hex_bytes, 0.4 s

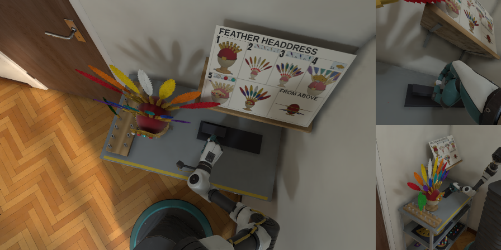R 117 1076 248, 12 73 67, 48 -63 61, 6, tips 18 32 106, 18 61 108, 7 45 63, -10 43 56, -22 42 51. Base. Camera 1171, 1 96 28, 100 -1 0

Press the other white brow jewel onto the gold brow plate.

A8570E68757E88F585FFF800800800800800800800800800800800800800800800800800800
